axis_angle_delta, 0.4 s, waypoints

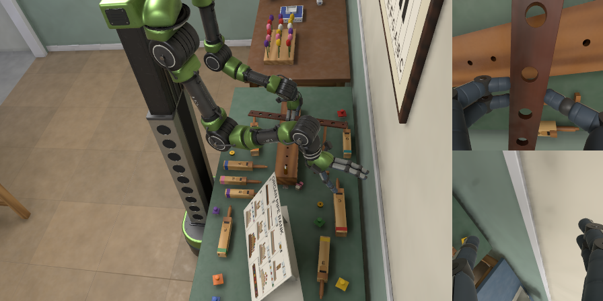R 620 -422 418, 79 -29 -55, 53 -13 84, 126, tips 0 -75 146, 12 74 147, -12 74 147. L 427 135 125, 6 -16 -99, 30 95 -13, 34, tips 0 26 128, 12 -26 130, -12 -26 130. Base. Camera 492 -1175 1481, -21 62 -76, 98 15 -14

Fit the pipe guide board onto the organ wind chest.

right position: 0.0 0.0 0.0; index: 0.0 0.0 0.0; middle: 0.0 0.0 0.0
left position: -1.2 -1.8 -0.1; rotation: 0.12 0.02 -0.99 30.6; gripper: 1.9; thumb: 0.0 -1.5 -0.7; index: 0.0 1.2 -0.5; middle: 0.0 1.2 -0.5
base: 0.0 0.0 0.0
